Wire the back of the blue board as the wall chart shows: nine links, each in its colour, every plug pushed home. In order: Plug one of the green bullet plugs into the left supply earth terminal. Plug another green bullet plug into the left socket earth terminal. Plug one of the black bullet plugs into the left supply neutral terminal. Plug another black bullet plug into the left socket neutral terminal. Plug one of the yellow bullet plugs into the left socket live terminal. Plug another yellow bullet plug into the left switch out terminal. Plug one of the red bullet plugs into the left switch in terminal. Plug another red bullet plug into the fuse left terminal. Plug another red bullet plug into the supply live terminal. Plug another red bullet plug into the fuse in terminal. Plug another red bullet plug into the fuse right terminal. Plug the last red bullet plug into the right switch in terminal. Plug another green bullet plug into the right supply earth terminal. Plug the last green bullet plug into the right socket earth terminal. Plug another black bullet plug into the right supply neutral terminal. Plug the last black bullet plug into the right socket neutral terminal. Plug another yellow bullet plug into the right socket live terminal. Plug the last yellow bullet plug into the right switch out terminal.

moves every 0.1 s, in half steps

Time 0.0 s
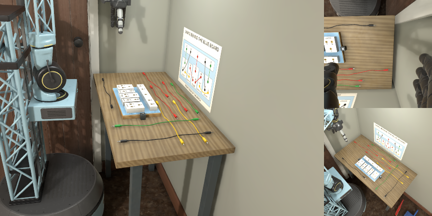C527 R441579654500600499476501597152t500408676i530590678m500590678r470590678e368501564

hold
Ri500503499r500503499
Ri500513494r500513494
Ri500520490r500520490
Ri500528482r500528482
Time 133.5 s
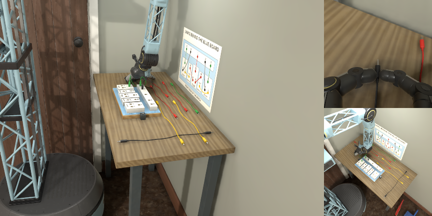C527 R465655644468570564582486556003t500485658i530623659m500512661r470621660e491490593

Ri500492507m500477483r500492506
Rt500515490i500492507m500475483r500492506
Ri500491507r500492506
Rr500492506
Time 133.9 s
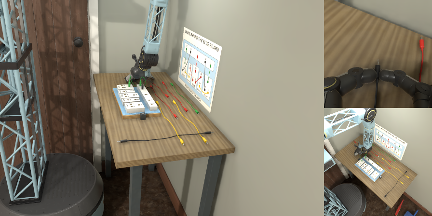C527 R466655644468570564582486556003t500485658i530614666m500512661r470617663e491490593

Ri500494504r500492506
R498500499
R497496500
R498488499i500497502r500492505
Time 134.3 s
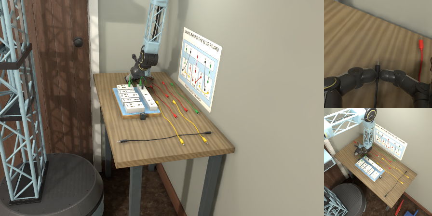C527 R465654644468570564582485556003t500485658i530608670m500512661r470613667e491490593

R500480497i500496502r500492505
R505472494r500492505
R508464489r500492505
R510466487i500496502r500493504
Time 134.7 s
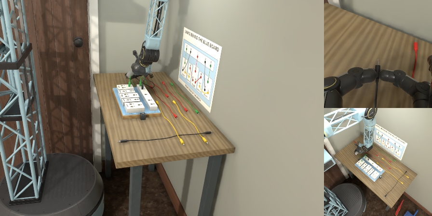C527 R467647643468570564582486556003t500485658i530603672m500512661r470603673e492484592

R503480492
R501494498i500495502
Rr500498501
Ri500497501r500498501
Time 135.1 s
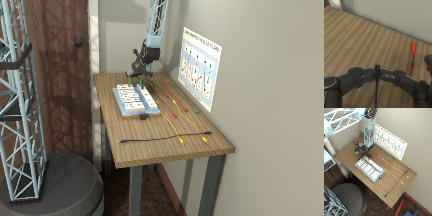C527 R467646642468570564582486556003t500485658i530598675m500512661r470599675e492481591

R500492497500498500500i500496502r500498501
R498466496500496503500e498468513
R498434493500492503500e496438515
R498398489500488503500e492404517
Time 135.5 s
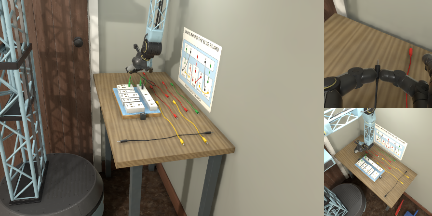C527 R467636641464569563579487559003t500485658i530595677m500512661r470598675e492474593

R498374486501486506500e484378521
R496364485501484506500e476372522
R495362484501482506500e468370523
R495362476498478506500e458376529
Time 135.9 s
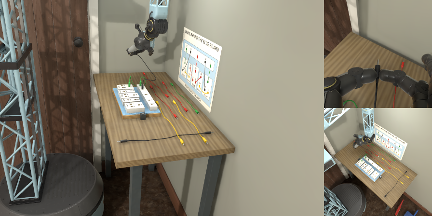C527 R466607637456568558572489568003t500485658i530594677m500511661r470598675e487447597

R492366467495470506500e450380533
R486378449492454504500e442390544
R478398429487438500500e436414562
R474428408483424500500e437440578
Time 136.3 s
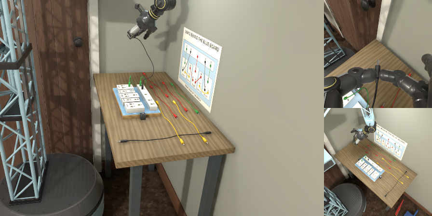C527 R463585626441571539550493587003t500485658i530594677m500511661r470598675e475423605

R469458394480414497500e438466589
R467492390477408488500
R468516403481414476500e428484599
R475530436491436466500e436482579
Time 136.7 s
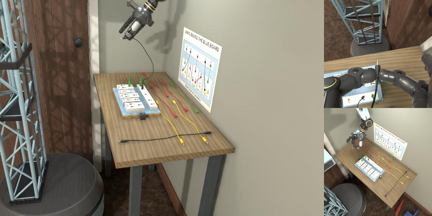C527 R456582601443581487485505599003t500485658i530594677m500511661r470598675e462416622

R484534465500456460500e451476546
R490534477506466459500e469472514
R493532482509474462500e491474486
R493530490512480464500e513480460
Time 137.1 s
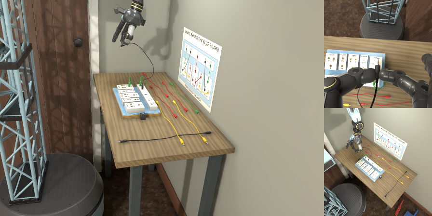C527 R454590597472594483465507594003t500485659i530594677m500511661r470598675e456411625

R493528492514480465500
R494526491514482468500
R496522492514486471500
R496522495516488472500e561520406
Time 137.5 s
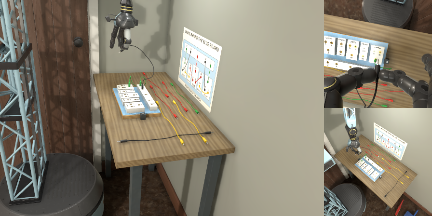C527 R453595595495599490456507589003t500485659i530594677m500511661r470598675e465410610

R497524498516488472500e564536408
R496530499520486470500e571558406
R496532495521486468500e574580401
R495534496524486468500e572598407
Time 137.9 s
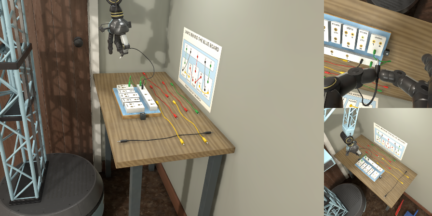C527 R453601595517598504448505586003t500485659i530594677m500511661r470598675e478421593

R495534496524486468500e568612416
R494536498524486471500
R495536496524486471500
R496540495524488471500
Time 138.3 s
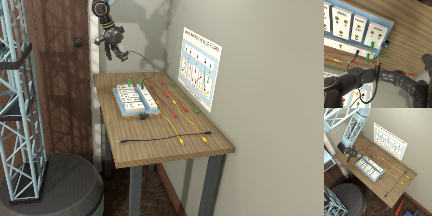C527 R453608595535591523441503581003t500485659i530594677m500511661r470598675e490445578

R495542494525488474500
R496544495525488474500
R496546495523488472500e514642438
R495556494522490474500
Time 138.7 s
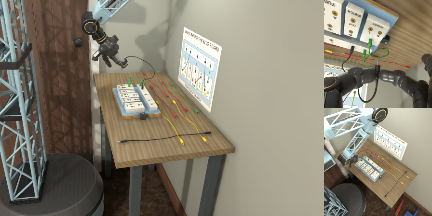C527 R453617595549578540435501576003t500485659i530594677m500511661r470598675e496473566

R496570495521492478500
R495578496520492480500
R495572496515492486500e482612474
R495560496508496493500e486576482
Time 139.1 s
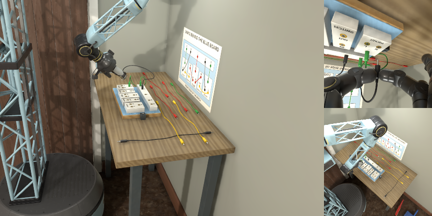C527 R452632595555566552431500572003t500485659i530594677m500511661r470598675e494499559

R498540499
hold
R500504500500500500500
hold
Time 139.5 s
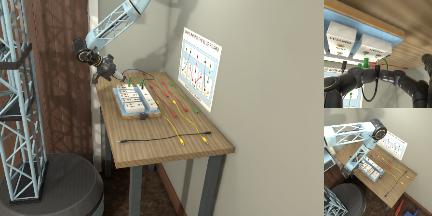C527 R452636595555565552431500573003t500485659i530594677m500511661r470598675e492505558

R498500499
hold
R500502500
R498506499500500497500
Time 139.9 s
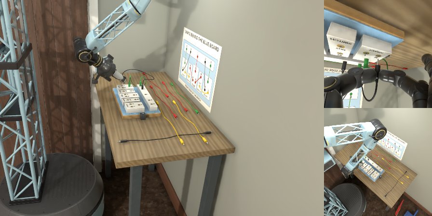C527 R452636594555565552431500573003t500485659i530594677m500511661r470598675e492505558

R498510499
R499510502
R502508501
R500510500
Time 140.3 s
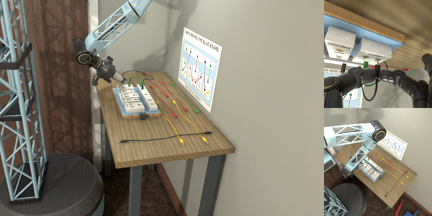C527 R452638594556564552431501573003t500485659i530594677m500511661r470598675e492508558

R498510499
R498508499
R500510500
R500510500
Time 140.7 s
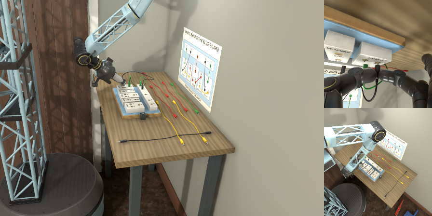C527 R452640594556564552431501573003t500485659i530594677m500511661r470598675e491509558

hold
hold
Rt500511493m500482489r500499500
Rt500503498m500494497r500499500
Rt500499500m500500501r500501500
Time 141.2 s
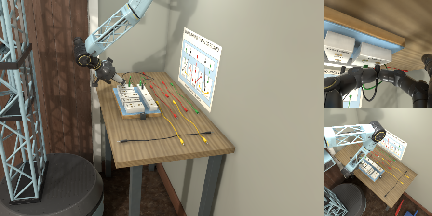C527 R452640594556564552431501573003t500485659i530594677m500511661r470597676e491509558

R500502500498500503500m500501500r500501500
R503494502486500515500t500499500
R505484504476500529500t500498500m500502500
R504478505468502536500t500496500i500509496m500505500r500507496e520370543
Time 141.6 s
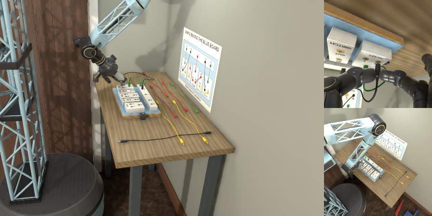C527 R452639595546577544431500572006t500484659i530594677m500513661r470598675e494499563

R502476504467502538500t500495500i500517491m500506500r500514491e513364542
R500480503476502529500t500497499i500517490m500504499r500520487e506394542
R500490503488502516500i500515490r500518487e502442527
Ri500513490r500513490e500482510
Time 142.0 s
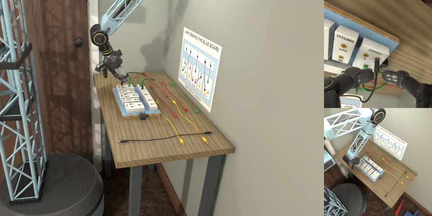C527 R452636595533589531432499573014t500480658i530614666m500517660r470618662e495479570

Ri500512490r500508494
R501498498t500501500i500509492m500499500r500505496
Rt500504501m500496500
Rt500505501m500495500
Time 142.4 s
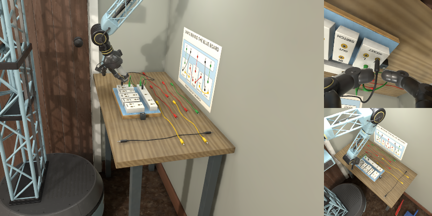C527 R452636595533589531432499573010t500482658i530624657m500515660r470625657e495479571

Rt500505500m500495500
Rt500504500m500495500
Rt500504500m500495500
Rt500504500m500495500
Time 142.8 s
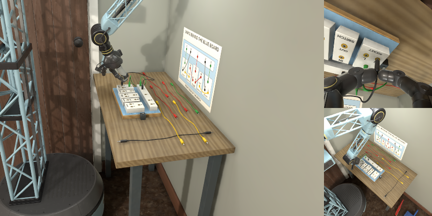C527 R452636595533589531432499573000t500487658i530624657m500509660r470625657e495479571

R500504500t500504500
R500508500t500501498i500500501m500497498
R500512500t500507495i500498502m500488492r500497503
R500514500t500512491i500494505m500480486r500493506
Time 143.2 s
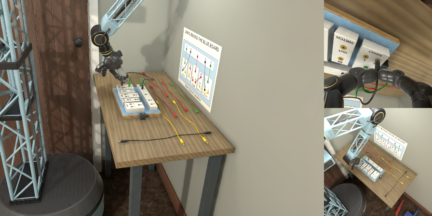C527 R452637595533589531432499573000t500487658i530624658m500509660r470624658e495480571

R500516500t500514491i500493506m500476484r500491507
R500520500i500492506r500492506
R502518501i500492506r500492506
R500512500i500492506r500492505
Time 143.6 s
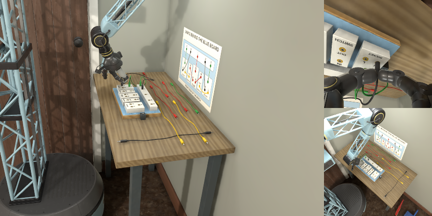C527 R452639595533589531432499573000t500487657i530614665m500509660r470613666e495481571

Ri500492505r500492505
Ri500492505r500492505
Ri500492505m500477485r500492504
R500508500t500507496i500499501m500488493r500498501
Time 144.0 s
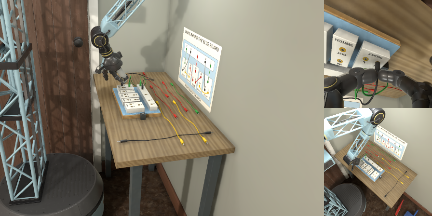C527 R452639595533589531432499573000t500487657i530605671m500509660r470603672e495481571

R500504500t500499500i500505497m500499500r500504498
R492488494m500501500
R480470483t500499500
R460448463500498500500t500498500i500504497m500504500r500504497e503476472
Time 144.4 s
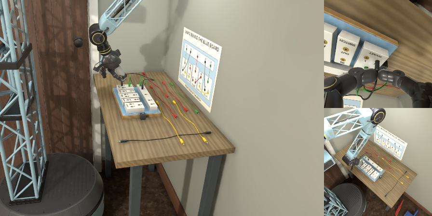C527 R450636593533589531432499573000t500487657i530610668m500510660r470609669e495479571

R440432443t500494500i500508494m500507500r500509493
R444422441499496504500t500494500i500510492m500507500r500512491e501454456
R463416452497490510500i500510493r500511491e497410490
R483420462496486515500i500507495r500508494e491380508
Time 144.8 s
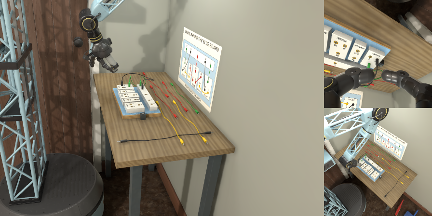C527 R440619582528591532429497570012t500481657i530620660m500516660r470619661e495468564

R500432473496484519500i500504497r500505496
R515446476493482520500
R522454477493480520500
R527460478492478521500i500502498r500501499
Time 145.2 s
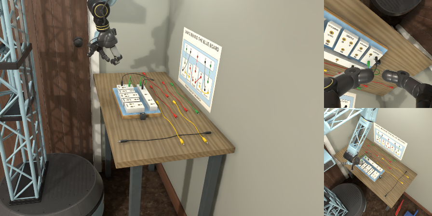C527 R442606576510595530420489559014t500480657i530623659m500517660r470623659e490441565

R534470471489476524500i500502498
R540476463486474525500r500503497
R542482461486474522500
R538490466487478518500i500503497
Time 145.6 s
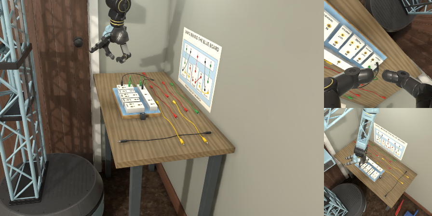C527 R449601568490597522413481545014t500480657i530622659m500517660r470623659e483422557

R533496470489482514500
R532498471490484513500
R535498466489482512500e478500383
R544498458485478514500e481510393
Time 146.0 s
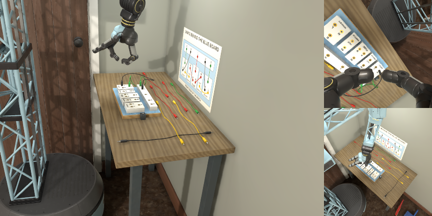C527 R456601561479597511409476534014t500480657i530622659m500517660r470622659e479419537

R553498452484474515500e488516429
R560500447484472518500e500518467
R573502432481470518500
R587502418478470516500
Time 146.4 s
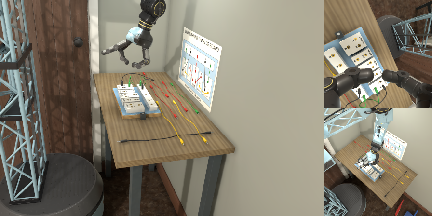C527 R471601547466594493407468518014t500480657i530622659m500517660r470622659e478423525

R594502408479474512500
R592502407481478508500
R592502407482484504500
R591502406483486500500
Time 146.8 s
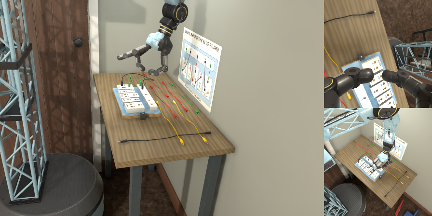C527 R490601527463590476407464508014t500480657i530622659m500517660r470622659e480430522

R594502405484484495500
R592502407480480493500
R590504407477476490500
R590510410474472488500
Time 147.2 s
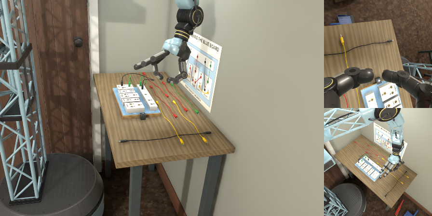C527 R510601506471587459405468499014t500480657i530622659m500517660r470622659e482435524

R585530414469466484500
R579554422469462482500e541564578
R564582438470464480500e545594584
R548604453474470481500e542616587
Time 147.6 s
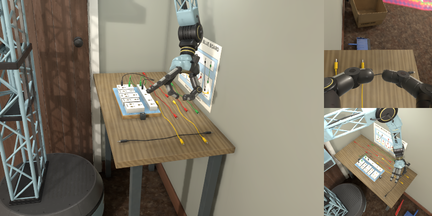C527 R525615489493578438405477481014t500480657i530622659m500517660r470622659e490448537

R532618471480476483500e534626578
R522620481485480484500e523630562
R512618487489484484500
R510612490492488487500
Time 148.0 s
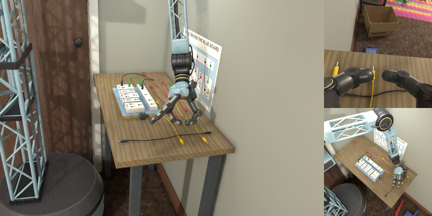C527 R530640484508572431405484472014t500480657i530622659m500517660r470622659e495476548

R508588496496492492500
R503560500498496496500e495562506
R500528500
hold
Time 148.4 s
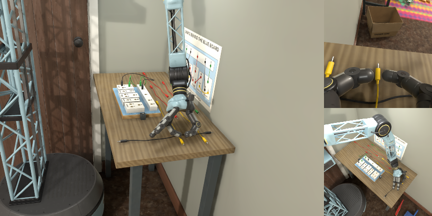C527 R531650484511570430406485471014t500480657i530622659m500517660r470622659e494490550

hold
R500500503
hold
hold
R499502502
